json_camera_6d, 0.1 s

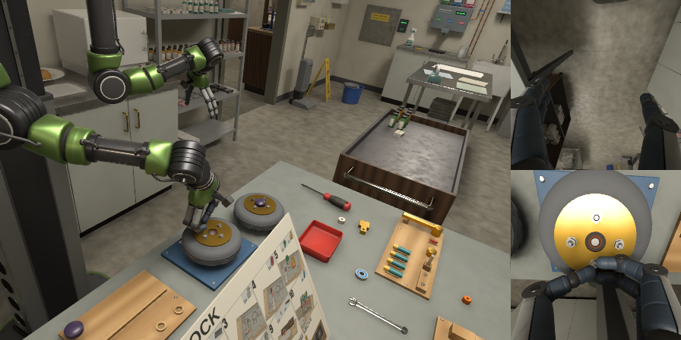R -140 147 859, -12 86 49, -43 40 -81, 0, tips 0 -9 128, 12 9 131, -12 6 129. L -215 -246 1274, -3 81 59, -79 -38 49, 126, tips 0 75 145, 12 -74 147, -12 -74 147. Base. Camera 648, 12 -86 -50
{"right": {"position": [-0.140, 0.147, 0.859], "rotation": [0.897, 0.306, -0.320, -0.427, 0.405, -0.809], "gripper": 0.000, "thumb": [0.000, -0.009, 0.128], "index": [0.012, 0.009, 0.131], "middle": [-0.012, 0.006, 0.129]}, "left": {"position": [-0.215, -0.246, 1.274], "rotation": [-0.616, 0.451, -0.645, -0.787, -0.380, 0.486], "gripper": 0.126, "thumb": [0.000, 0.075, 0.145], "index": [0.012, -0.074, 0.147], "middle": [-0.012, -0.074, 0.147]}, "base": [0.000, 0.000, 0.000]}

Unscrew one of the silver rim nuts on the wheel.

{"right": {"position": [-0.139, 0.150, 0.856], "rotation": [0.981, 0.008, 0.196, 0.165, 0.510, -0.844], "gripper": 0.000, "thumb": [0.000, -0.005, 0.126], "index": [0.012, 0.005, 0.128], "middle": [-0.012, 0.005, 0.129]}, "left": {"position": [-0.214, -0.245, 1.274], "rotation": [-0.616, 0.451, -0.645, -0.787, -0.380, 0.486], "gripper": 0.126, "thumb": [0.000, 0.075, 0.145], "index": [0.012, -0.074, 0.147], "middle": [-0.012, -0.074, 0.147]}, "base": [0.000, 0.000, -0.001]}
